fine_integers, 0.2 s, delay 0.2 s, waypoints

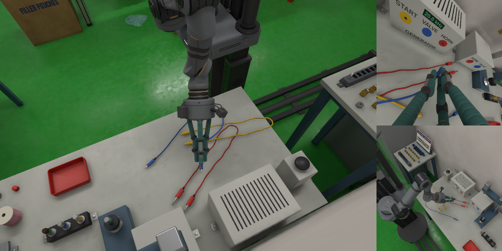R 286 507 79, 28 69 -67, 24 62 74, 14. Base. Camera 425 791 815, -18 -49 -86, -92 40 -4
28639,50731,7881,5142,26836,11945,1355,0,0,0

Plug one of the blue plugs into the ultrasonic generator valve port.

24460,53653,7881,1350,28338,12578,49,-65,3,1
